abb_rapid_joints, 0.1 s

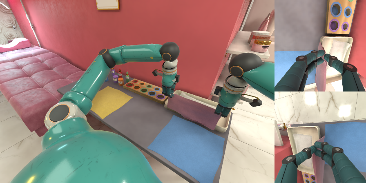R joints 134 77 -67 113 99 -98 -113, 522 -186 136, 28 1 -96, -96 0 -28, 0, tips 0 -18 143, 12 -7 144, -12 -9 142. L joints 141 53 -71 102 -83 98 81, 523 37 137, 27 -1 -96, 96 0 27, 0, tips 0 19 145, 12 3 145, -12 3 145. Torso joints 252. Base. Camera 15 -157 503, 65 52 -55, 61 -79 -2
T_ROB_R: MoveAbsJ [134.2,77.5,-66.6,112.8,98.9,-97.6,-113.0], vmax, fine, tool0;
T_ROB_R: g_MoveTo 0.0;
T_ROB_R: Set_thumb [0.0,-18.5,142.9];
T_ROB_R: Set_index [11.5,-6.7,143.8];
T_ROB_R: Set_middle [-11.5,-8.6,142.4];
T_ROB_L: MoveAbsJ [141.3,52.9,-71.3,101.7,-82.9,97.7,80.6], vmax, fine, tool0;
T_ROB_L: g_MoveTo 0.0;
T_ROB_L: Set_thumb [0.0,18.6,144.8];
T_ROB_L: Set_index [11.5,3.0,144.9];
T_ROB_L: Set_middle [-11.5,2.8,145.3];
Set_torso [252.1];
Set_base [0.0,0.0,0.0];

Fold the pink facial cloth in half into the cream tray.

T_ROB_R: MoveAbsJ [132.6,76.6,-67.1,111.2,96.5,-96.0,-114.2], vmax, fine, tool0;
T_ROB_R: g_MoveTo 0.6;
T_ROB_R: Set_thumb [0.0,-15.4,141.9];
T_ROB_R: Set_index [11.5,-10.0,141.6];
T_ROB_R: Set_middle [-11.5,-9.8,142.3];
T_ROB_L: MoveAbsJ [140.0,52.3,-72.2,100.2,-85.2,96.5,79.1], vmax, fine, tool0;
T_ROB_L: Set_thumb [0.0,7.5,140.4];
T_ROB_L: Set_index [11.5,9.7,141.4];
T_ROB_L: Set_middle [-11.5,10.2,141.4];
Set_base [0.0,0.2,0.0];
